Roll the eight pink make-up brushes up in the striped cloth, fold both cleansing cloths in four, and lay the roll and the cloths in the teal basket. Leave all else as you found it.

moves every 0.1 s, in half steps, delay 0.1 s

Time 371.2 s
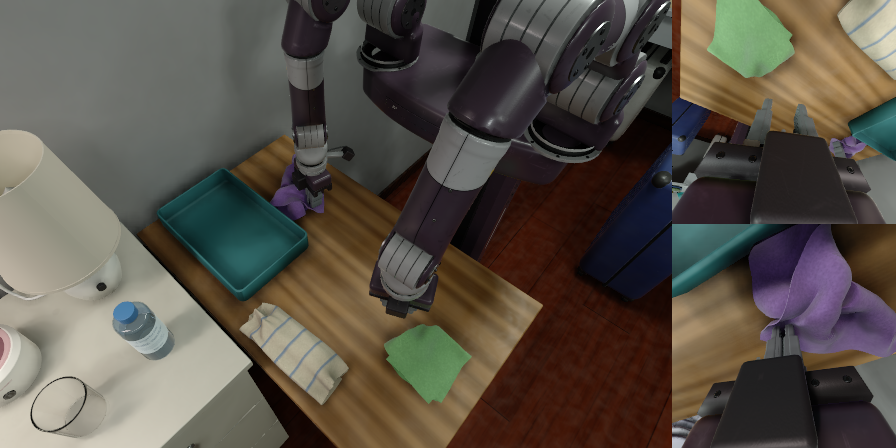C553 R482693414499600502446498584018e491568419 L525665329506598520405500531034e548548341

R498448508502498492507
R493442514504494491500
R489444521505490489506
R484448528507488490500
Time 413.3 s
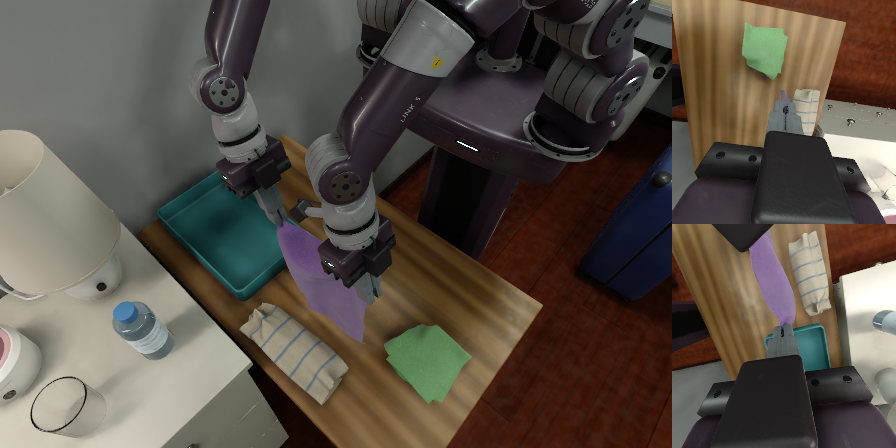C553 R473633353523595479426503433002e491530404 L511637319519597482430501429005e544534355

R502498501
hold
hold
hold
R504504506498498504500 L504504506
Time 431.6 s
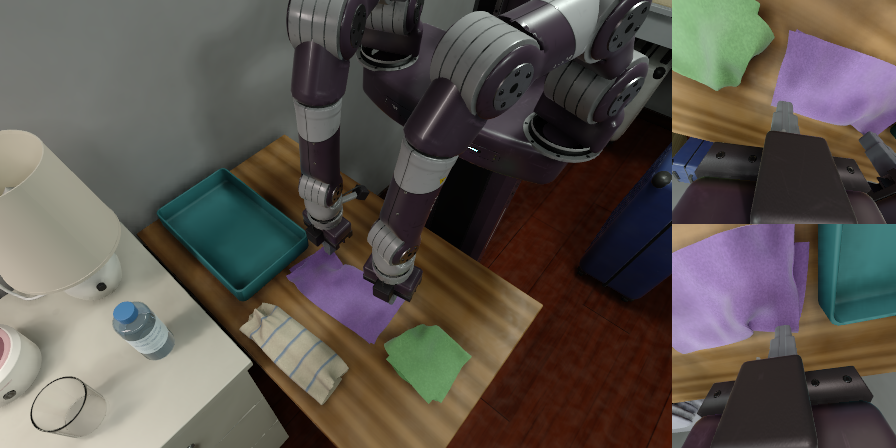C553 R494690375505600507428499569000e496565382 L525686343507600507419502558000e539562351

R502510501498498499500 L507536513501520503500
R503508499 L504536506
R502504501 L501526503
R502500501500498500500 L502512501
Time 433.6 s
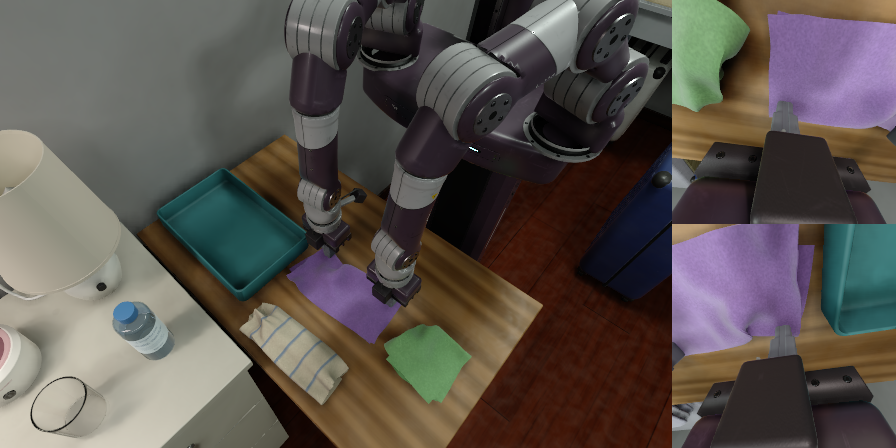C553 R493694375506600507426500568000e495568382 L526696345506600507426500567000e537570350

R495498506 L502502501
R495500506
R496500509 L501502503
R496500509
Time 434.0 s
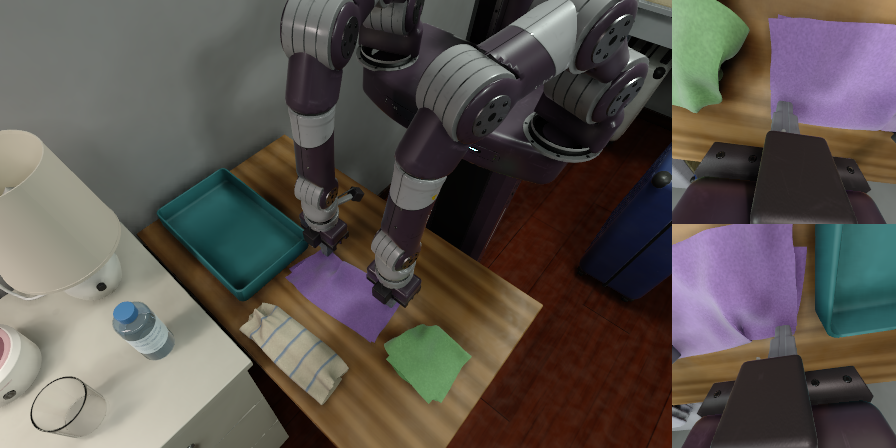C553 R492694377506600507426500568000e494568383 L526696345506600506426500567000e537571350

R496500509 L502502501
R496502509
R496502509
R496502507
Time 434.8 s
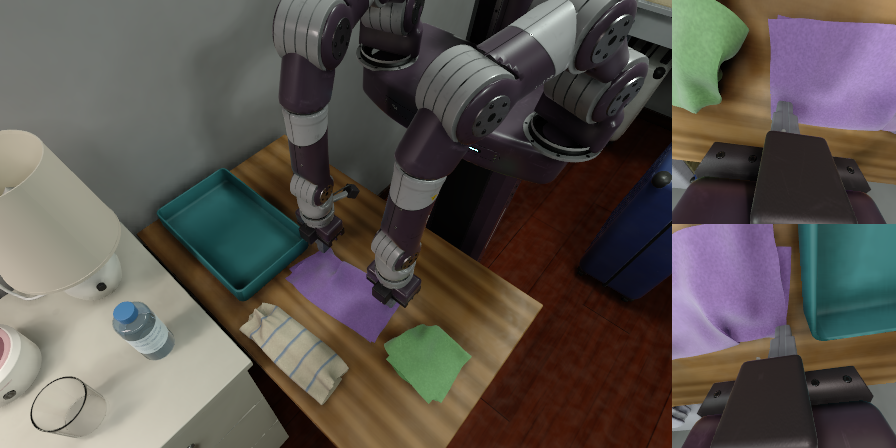C553 R489695380506600507426500568000e491569384 L526696345506600506426500567000e537571350

hold
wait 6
R502492501
R502484501
R503474499
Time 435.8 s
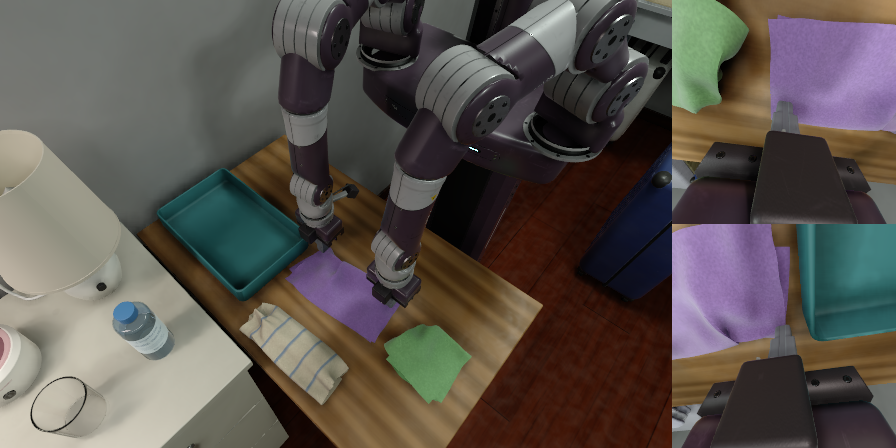C553 R490694380506600507426500568000e492568385 L526696345506600506426500567000e537571350

R504466496498502499500
R512470486
R517478475501500498500
R518486469
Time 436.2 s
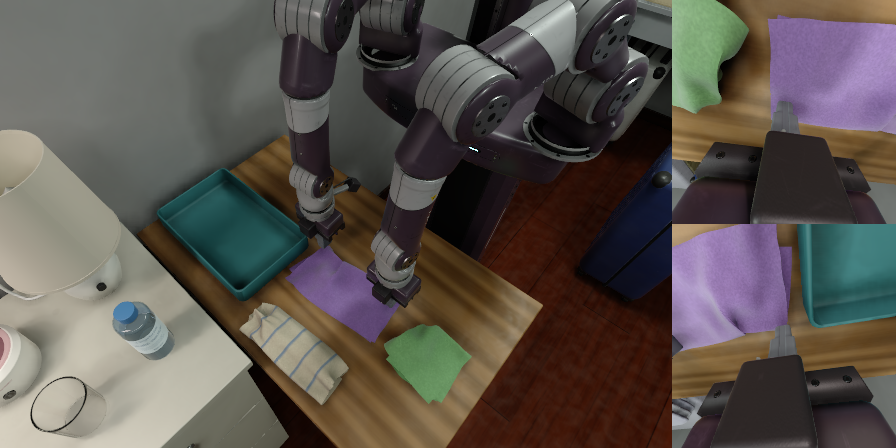C553 R492688376506600506427500568000e494563385 L526696345506600506426500567000e537571350

R516488468
R514492476
R510494485
R505496494
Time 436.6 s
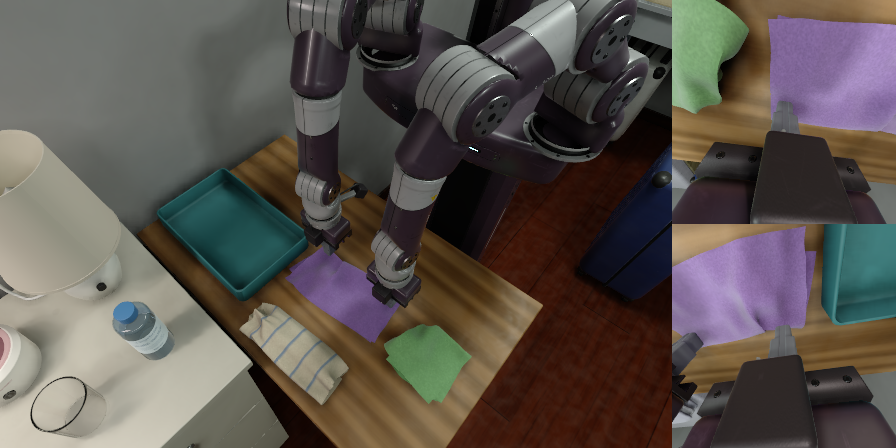C553 R494686371506600507427500568000e498562383 L526696345506600506426500567000e537571350

hold
hold
hold
R500502504499500502500
R499508511498500504500
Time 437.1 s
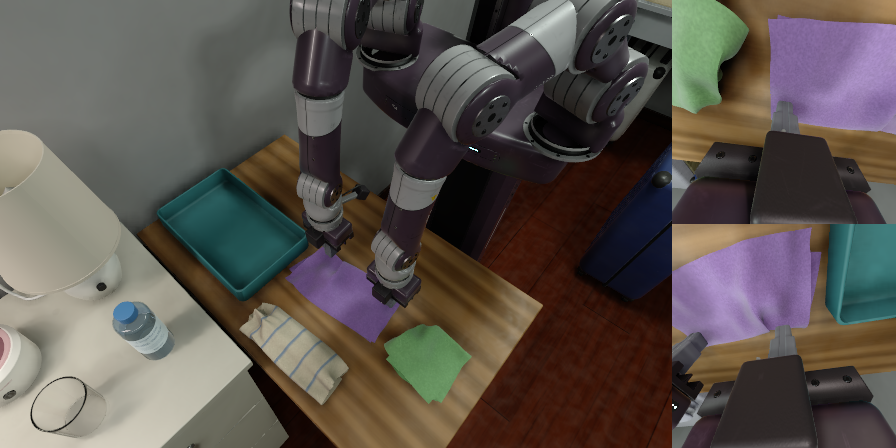C553 R494686371506600506427500568000e498562383 L526696345506600506426500567000e537571350

R499514520496500503500
R497518523496500504500
R498524517
R500528509
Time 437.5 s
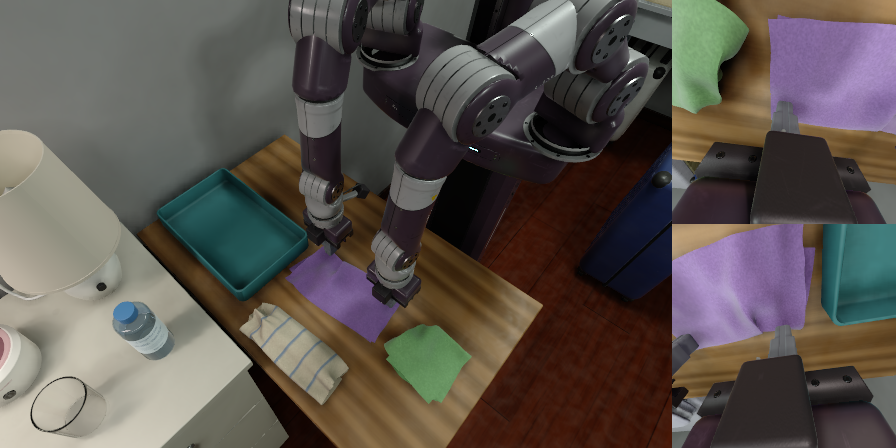C553 R494691375504600504427500568000e497565383 L526696345506600506426500567000e537571350

R501524503
R501516503
R502508501
hold
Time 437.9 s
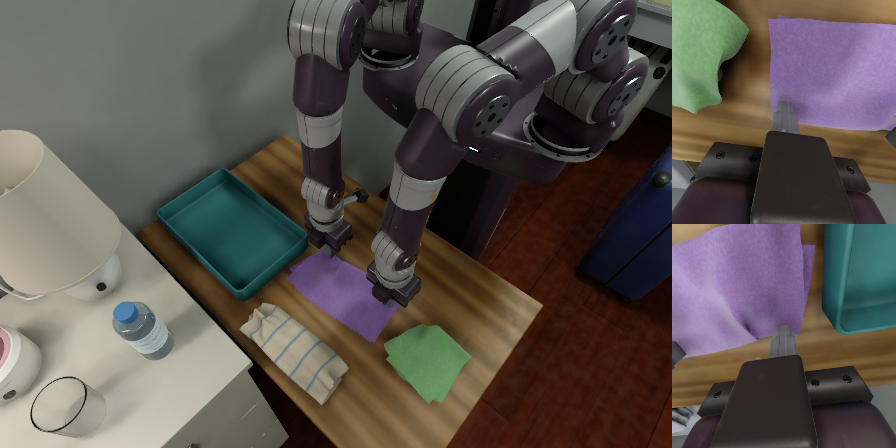C553 R494695375504600504427500568000e496569382 L526696345506600506426500567000e537571350

hold
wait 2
R500500500
R500502500
R501502503
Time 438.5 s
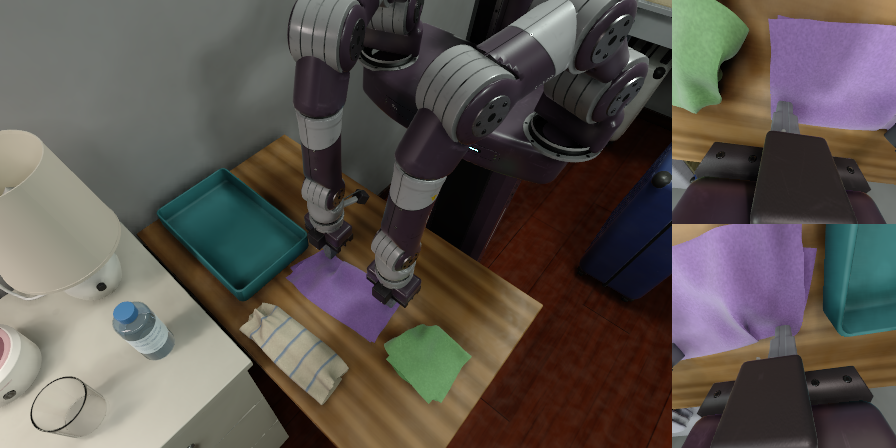C553 R494695375504600504427500568000e496569382 L526696345506600506426500567000e537571350

R501502503
R502502501
R502504501
hold
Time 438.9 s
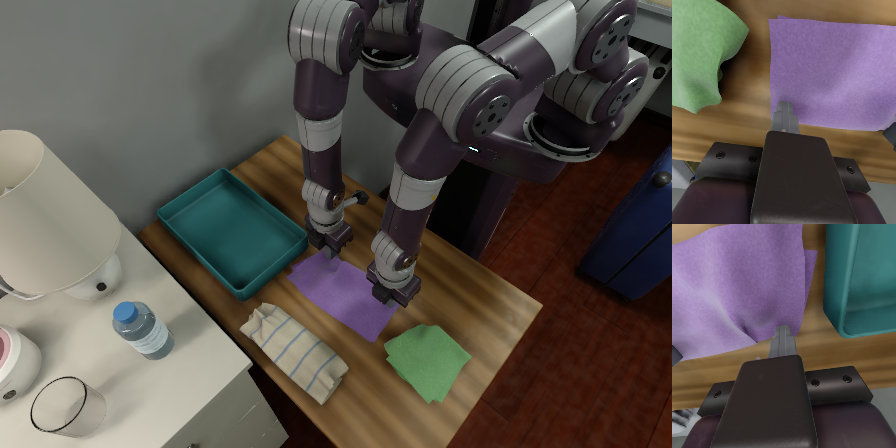C553 R494696375503600504427500568000e496570382 L526696345506600506426500567000e537571350

R502504501
hold
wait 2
R498502504500500500500
R496502504
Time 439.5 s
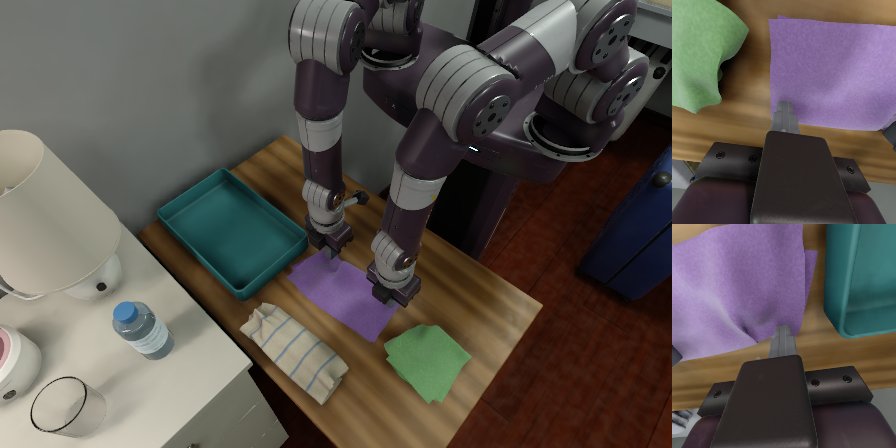C553 R494696375503600504427500568000e496570382 L526696345506600506426500567000e536571350

R495502506
R495502506
R494502508
R494502508
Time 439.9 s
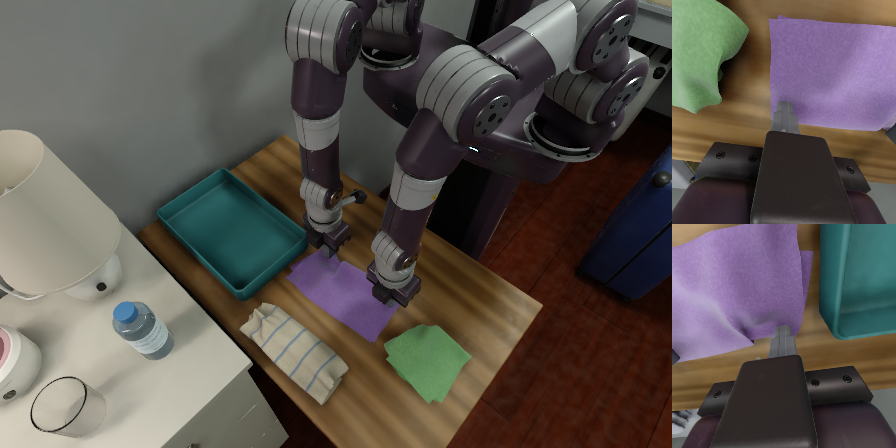C553 R492696376503600504427500568000e495570383 L526696345506600506426500567000e537571350

R494502508
R494504508
R496504509
R496502509
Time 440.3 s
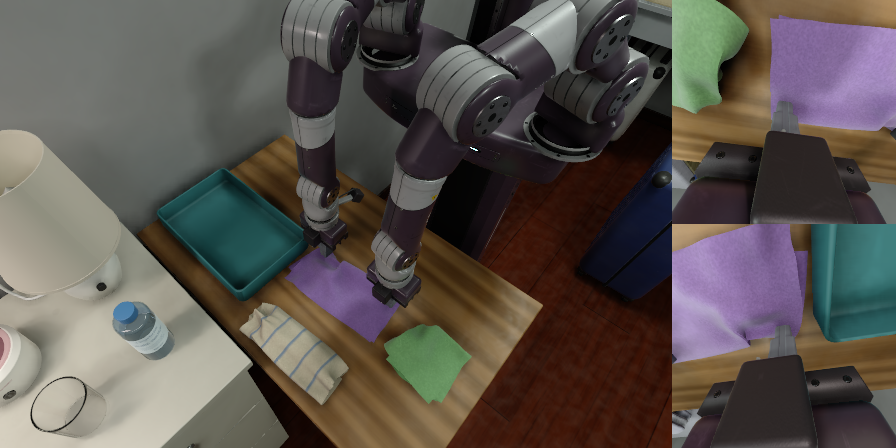C553 R491696377503600504427500568000e494570384 L526696345506600506426500567000e537571350

R496502509
R494504508
R494504508
R496502507
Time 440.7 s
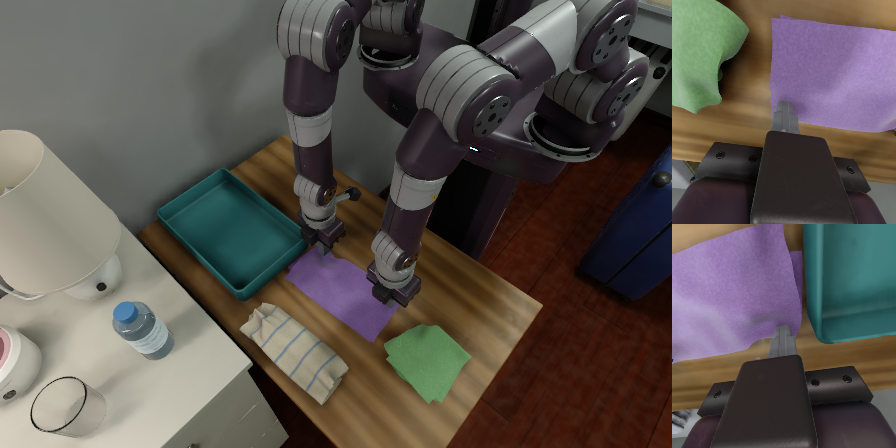C553 R489696378503600504427500568000e492570384 L526696345506600506426500567000e537571350

R499502506
R500504504
hold
hold
R501496503
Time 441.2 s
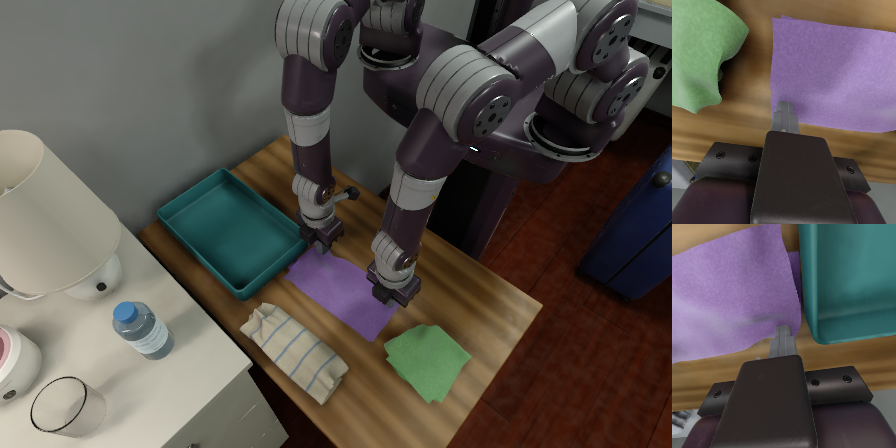C553 R489696378503600504427500568000e492570385 L526696345506600506426500567000e537571350

R501492503
R501484503
R502474501
R503470495
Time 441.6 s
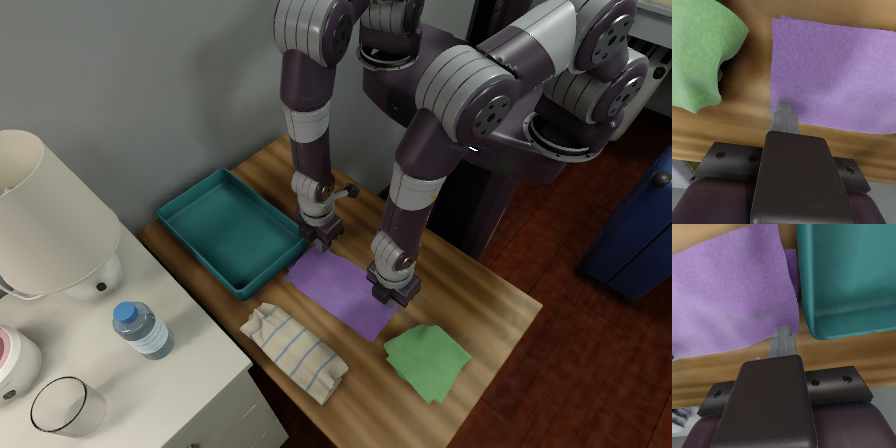C553 R489693378503600504427500568000e492567385 L526696345506600506426500567000e537571350

R503474490
R502482483
R505488478
R506492474
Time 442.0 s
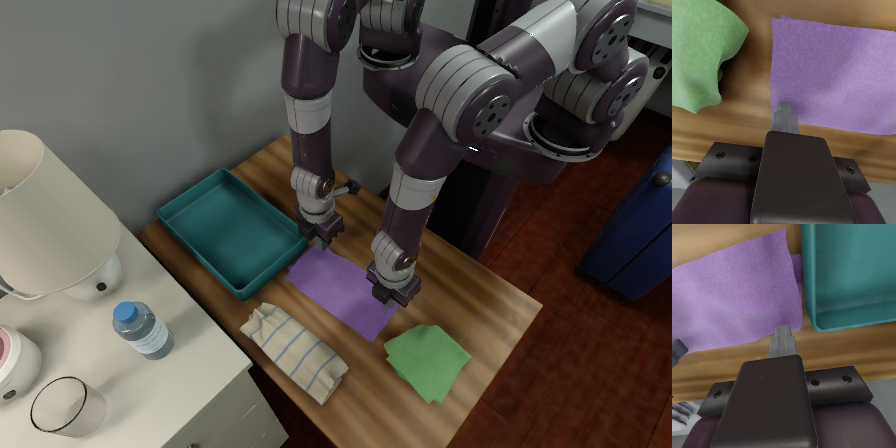C553 R490688374503600504427500568000e494563385 L526696345506600506426500567000e537571350

R506494474
R506498474
R507502477
R508512488
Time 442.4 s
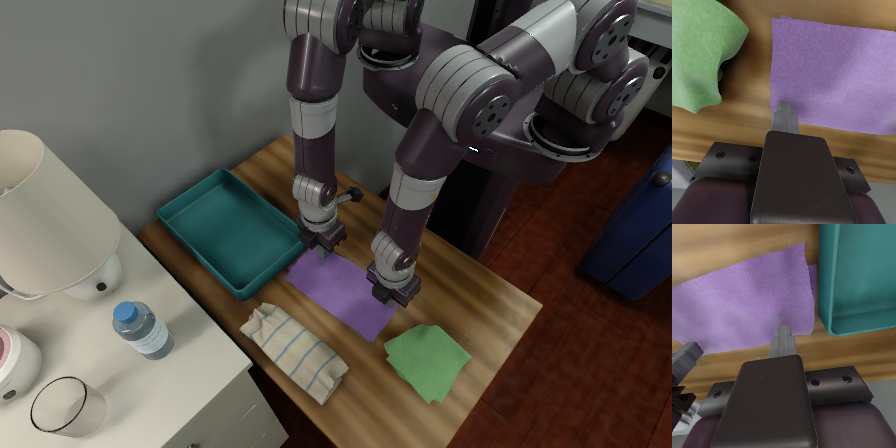C553 R491689369503600504427500568000e496564383 L526696345506600506426500567000e537571350

R509522500
R510526507
R511524510
R512518515
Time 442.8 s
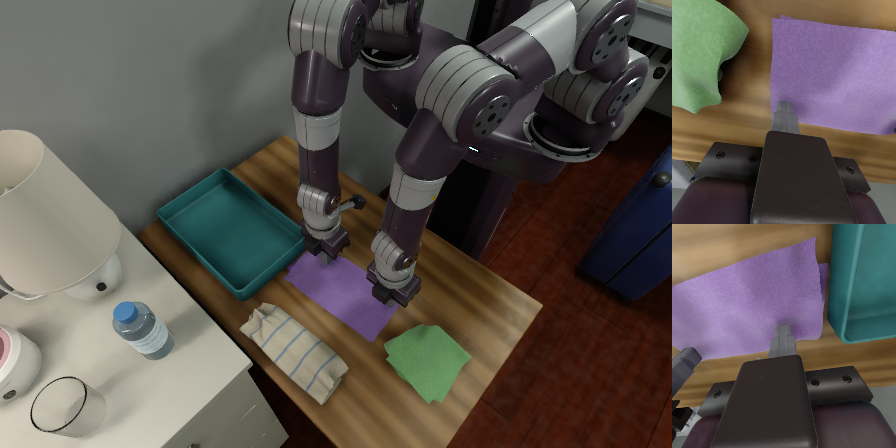C553 R492693370503600504427500568000e497568381 L526696345506600506426500567000e537571350

R515514519
R512508515
R511504510
R506500505
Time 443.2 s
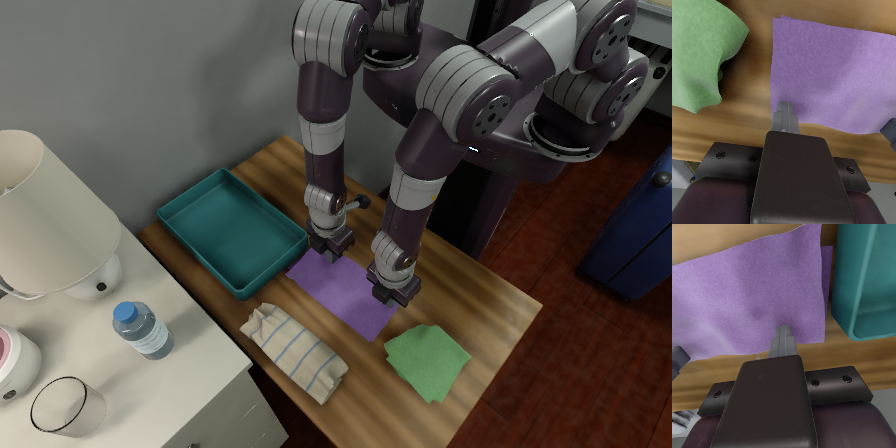C553 R495696373503600504427500568000e498570381 L526696345506600506426500567000e537571350

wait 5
R500500500
hold
hold
hold
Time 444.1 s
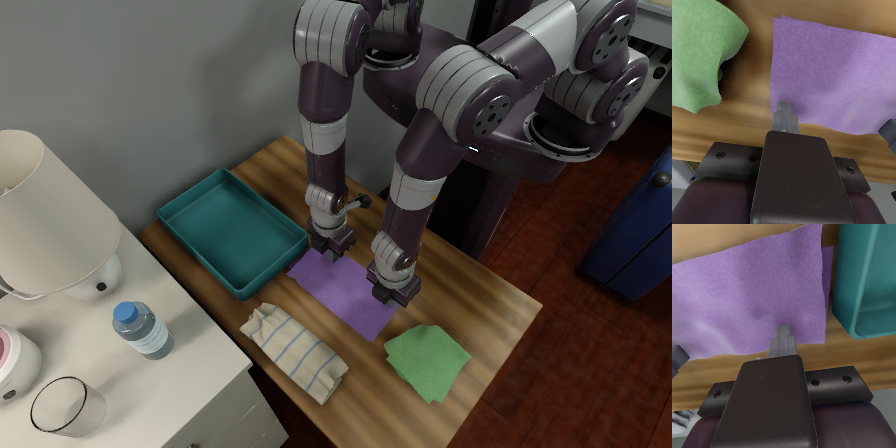C553 R495696373503600504427500568000e498570381 L526696345506600506426500567000e537571350

R501494503500500500510 L502492501500502500510
R501488503499500502512 L500482500502502501521
R502480501496500503500 L496470498503500499500
R503474499495500502510 L492462494504500497511
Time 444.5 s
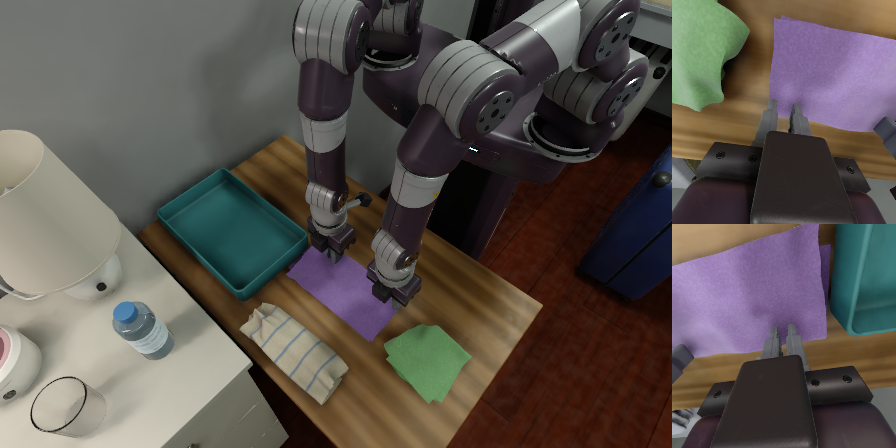C553 R495694373502600503427500568012e498568382 L526693345506600507427500568021e537568350

R504472500493500505500 L481466488505500494500
R505472498492500507514 L469478482506500492510
R510476494490498511500 L463488479509498491500
R513482491487498512514 L462490477508498493510
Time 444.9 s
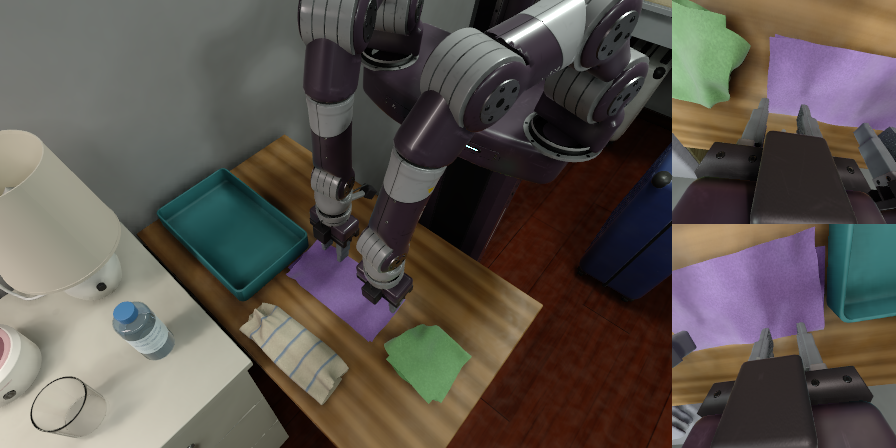C553 R496688372497600496426500568036e501562382 L520688341511599512426500568042e536567348

R513484491487498513500 L462488477508500493500
R514484489487498513500 L465488480508500493500
R510490494491498509500 L480492490
L494498499
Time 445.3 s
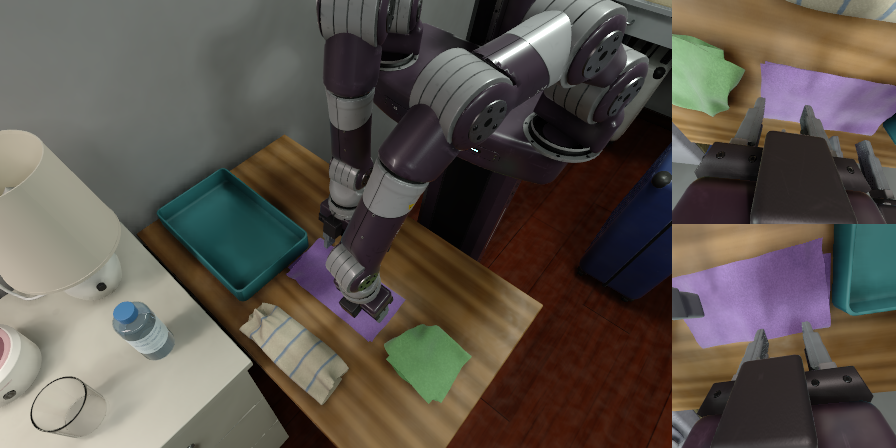C553 R499685370489599488425500567050e507559381 L513686337516597517426500567052e534570346

hold
hold
hold
R501500503500500500508 L502498501500500500506
R506498496496500504500 L490498502501500498500
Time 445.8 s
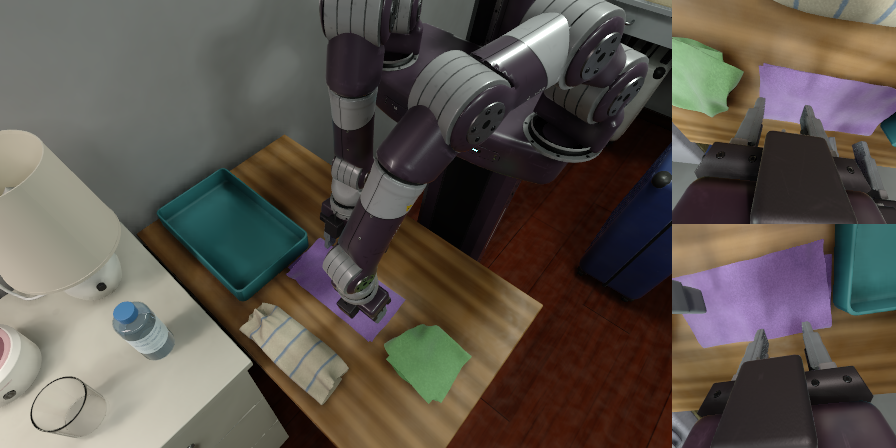C553 R499685370489599488425500567050e507559381 L513686337516597517426500567052e534570346

R514494489491500509500 L472496502504498496500
R519494485488498510500 L462498508507498495500
R519498480488498510500 L460500518504498496500
R519502480491498509500 L461502525504498496500
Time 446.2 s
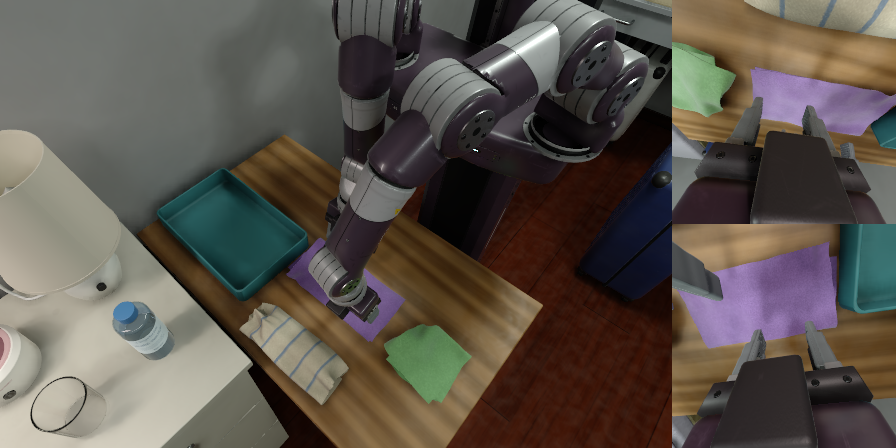C553 R501685367483597481425500566058e513560380 L507686338519596521425500567058e530575347

R518506482494498508500 L461504529504500496500
R517512484496498504500 L464506531504500497500
R512516486496500503500 L469510531503498499500
R506522492 L474516529
